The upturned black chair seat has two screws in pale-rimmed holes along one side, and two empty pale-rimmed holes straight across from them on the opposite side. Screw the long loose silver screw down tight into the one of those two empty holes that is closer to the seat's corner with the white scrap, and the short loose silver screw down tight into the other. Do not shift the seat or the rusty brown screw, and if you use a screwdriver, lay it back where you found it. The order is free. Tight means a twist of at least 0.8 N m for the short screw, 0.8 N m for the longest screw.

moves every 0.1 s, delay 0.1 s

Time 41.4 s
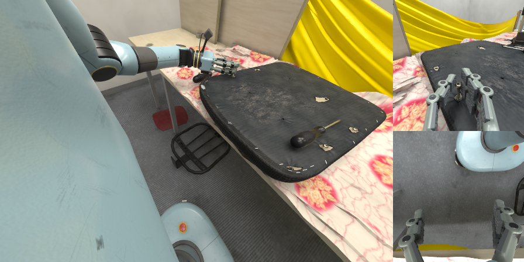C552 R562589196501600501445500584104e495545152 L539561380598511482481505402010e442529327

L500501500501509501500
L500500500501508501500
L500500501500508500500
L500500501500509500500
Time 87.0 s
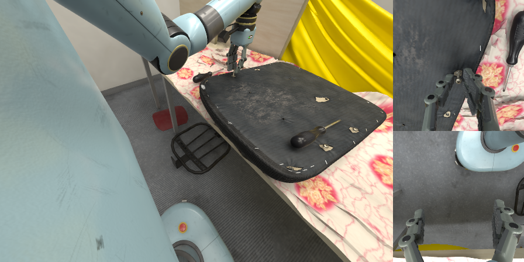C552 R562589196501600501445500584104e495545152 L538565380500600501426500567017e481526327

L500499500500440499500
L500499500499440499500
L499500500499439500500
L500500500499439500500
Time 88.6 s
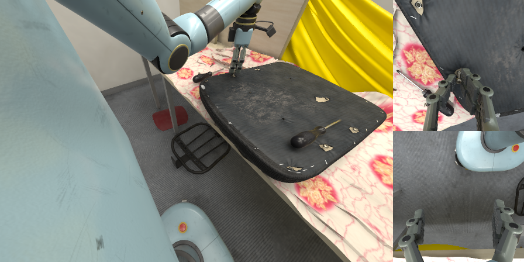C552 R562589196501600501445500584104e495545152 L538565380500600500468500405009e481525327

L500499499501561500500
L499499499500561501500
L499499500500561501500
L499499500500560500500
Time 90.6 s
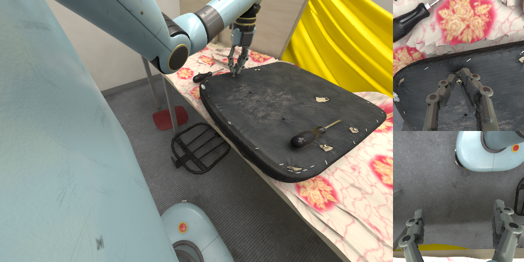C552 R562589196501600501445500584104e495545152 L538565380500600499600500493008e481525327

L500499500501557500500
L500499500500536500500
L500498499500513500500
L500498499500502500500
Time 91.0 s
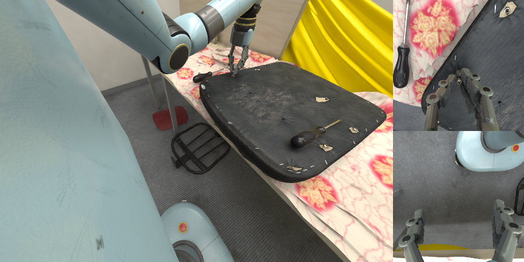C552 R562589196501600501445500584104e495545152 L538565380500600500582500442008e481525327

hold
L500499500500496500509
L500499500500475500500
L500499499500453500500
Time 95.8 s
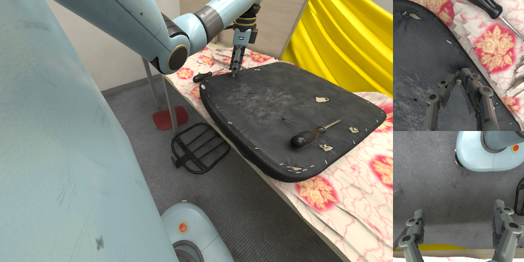C552 R562589196501600501445500584104e495545152 L538565380501600500550500586009e481526327

L500499500501561500500
L500499500501561500500
L500499500500561500500
L500499500500561501500
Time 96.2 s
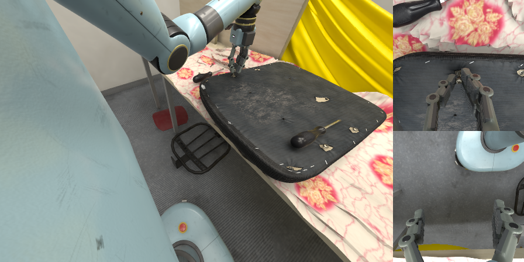C552 R562589196501600501446500584104e495545152 L538565380500600500597500526009e481526327

L500499500501560500500
L500499500501556500500
L500499500500536500500
L500499499500514500500
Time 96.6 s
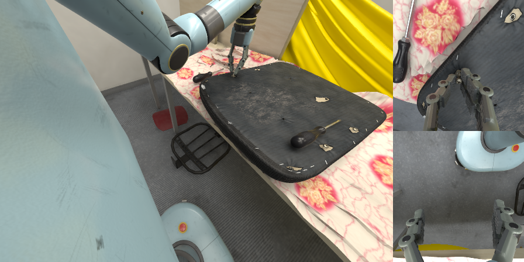C552 R562589196501600501445500584104e495545152 L538565380499600500583500444009e482525327

hold
hold
L500499500500475500508
L500499500500450500500
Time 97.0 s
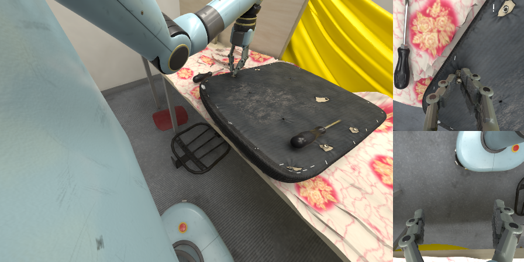C552 R562589196501600501445500584104e495545152 L538565380500600500588500453012e481525327

L500499500499440500500
L500499499499440499500
L500499500500439500500
L499500500500439500500
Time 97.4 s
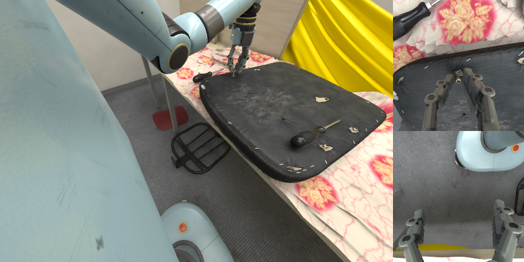C552 R562589196501600501445500584104e495545152 L538565380500600500592500539017e481525327

L500500500500439500500
L500500500499440500500
L500499499499440500500
L500499499500439500500
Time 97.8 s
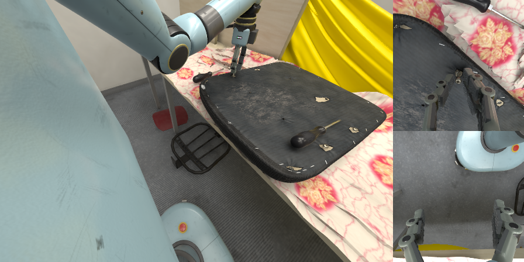C552 R562589196501600501445500584104e495545152 L538565380500600500528500596017e481525327

L500500500500439500500
L500500500500440499500
L500500500500440500500
L499499500499439500500
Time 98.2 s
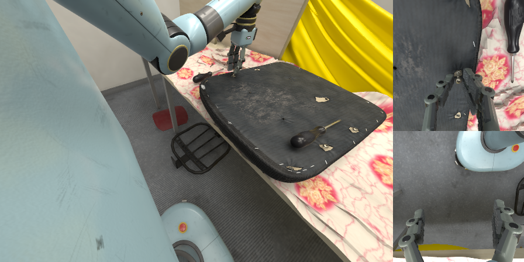C552 R562589196501600501445500584104e495545152 L538565380500600501443500582017e481526327

L500499500499439500500
L500499500500440500500
L500500500500440500500
L500500500500439499500
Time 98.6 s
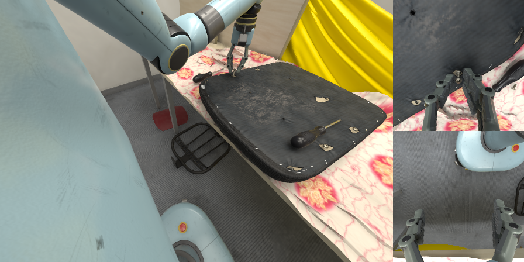C552 R562589196501600501445500584104e495545152 L538565380500600500400500507017e481526327

L500500500500439499500
L499500500500440500500
L499499500499440500500
L500499500499439500500
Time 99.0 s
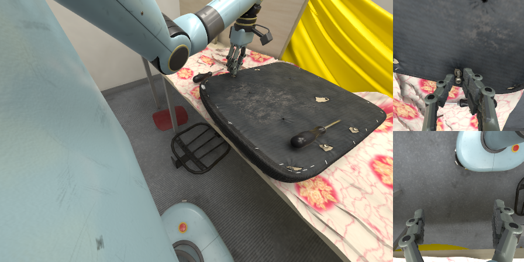C552 R562589196501600501445500584104e495545152 L538565380500600500432500427017e481525327

L500499500500439500500
L500500499500440500500
L500500499500440500500
L500500500500447500491
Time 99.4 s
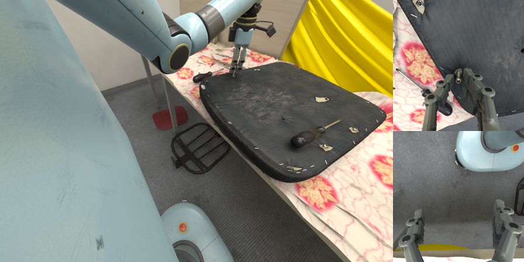C552 R562589196501600501445500584104e495545152 L538565380499600500514500401017e482525327

L500500500500489500500
L499500500500534500500
L499499499500556500500
L500499499501560500500
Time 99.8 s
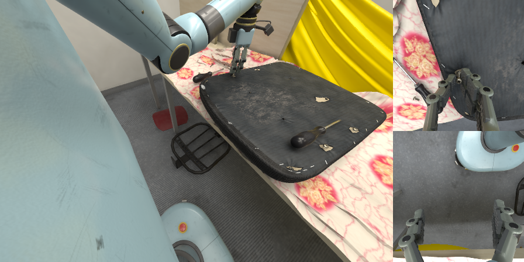C552 R562589196501600501445500584104e495545152 L538565380499600500490500401009e481525327

L500499499500561500500
L500499499500561500500
L499499500500561500500
L499499500500561500500
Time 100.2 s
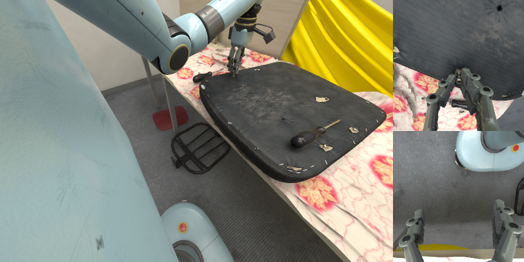C552 R562589196501600501445500584104e495545152 L538565380500600500416500446009e481526327

L499499500501560500500
L499499500501560500500
L499499500501561501500
L499499500500561501500
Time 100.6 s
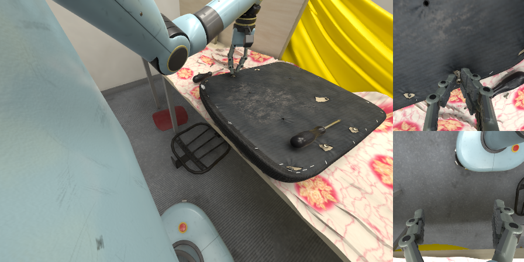C552 R562589196501600501445500584104e495545152 L538565380501600501402501520009e481526327

L499499500500560501500
L499499500501560500500
L499499500501561500500
L499499501501561500500
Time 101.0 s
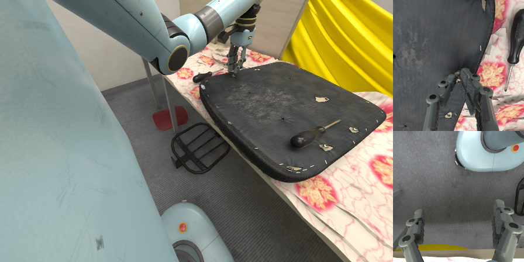C552 R562589196501600501445500584104e495545152 L538565380501600500465500594009e481526327

L500499501500560501500
L500499500501560501500
L500499500501561500500
L500499500500561500500
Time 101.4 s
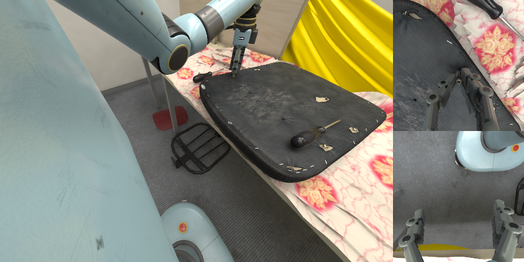C552 R562589196501600501445500584104e495545152 L538565380500600500550500586009e481526327

L500499500500561500500
L500499500501561500500
L500499500501560500500
L500499500500560500500
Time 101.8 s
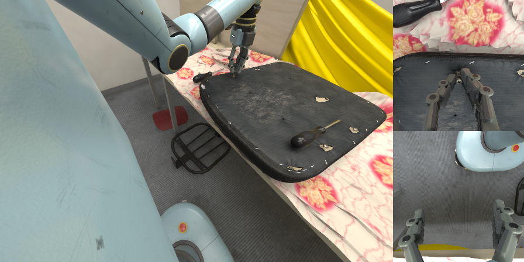C552 R562589196501600501446500584104e495545152 L538565380500600500599500515009e481526327

L500499500500561500500
L500499500500557500500
L500499500500536500500
hold
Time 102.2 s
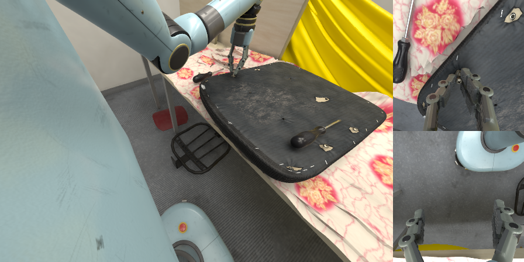C552 R562589196501600501445500584104e495545152 L538565380499600499583500444009e482525327

L500499499
hold
L500499499500496500508
L500499499500476500500
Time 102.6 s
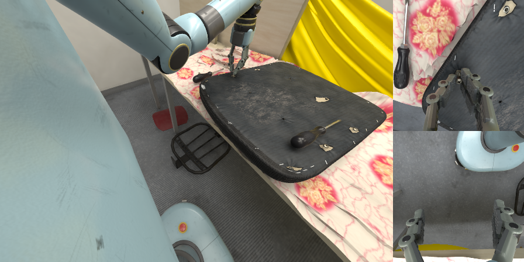C552 R562589196501600501445500584104e495545152 L538565380499600499583500444009e481525327

L500499499500453499500
L500500500500442500500
L499500501499440500500
L500499500499439500500
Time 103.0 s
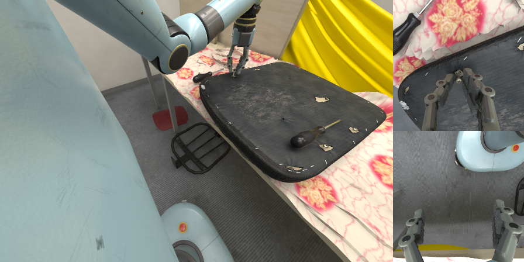C552 R562589196501600501445500584104e495545152 L538565380500600499600500506017e481525327

L500499500500439500500
L500500499500439500500
L500500499500440500500
L500500500500440500500
